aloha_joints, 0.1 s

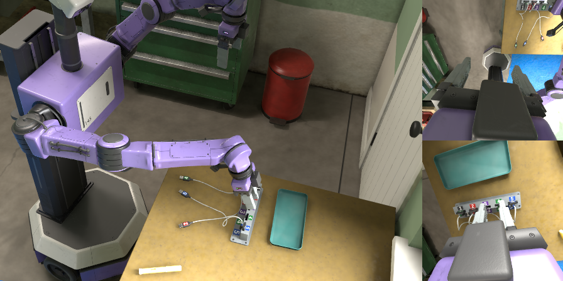R joints 103 4 73 36 -53 -87 47, 731 -83 108, 35 4 -93, 16 -99 2, 30. L joints 149 -3 18 33 62 -159 83, 521 155 424, 0 0 -100, 0 -100 0, 94. Torso joints 568. Camera 959 -1032 1407, -25 63 -73, 90 43 6
[2.600, -0.058, 0.316, 0.568, 1.084, -2.770, 1.455, 1.00, 1.801, 0.063, 1.281, 0.621, -0.929, -1.512, 0.829, 0.32, 0.568]

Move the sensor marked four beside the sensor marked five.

[2.601, -0.057, 0.316, 0.569, 1.083, -2.769, 1.453, 1.00, 1.799, -0.054, 1.286, 0.588, -0.951, -1.484, 0.902, 0.32, 0.568]
